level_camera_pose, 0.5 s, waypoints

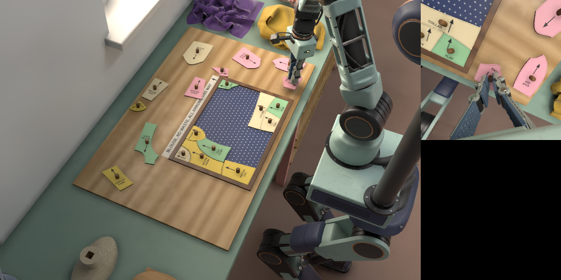R 281 1156 1142, 0 100 1, -31 -1 95, 11. Base. Camera 1220, 0 80 60, 100 0 0
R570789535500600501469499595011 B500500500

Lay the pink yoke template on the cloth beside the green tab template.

R551787532501600501560499580000
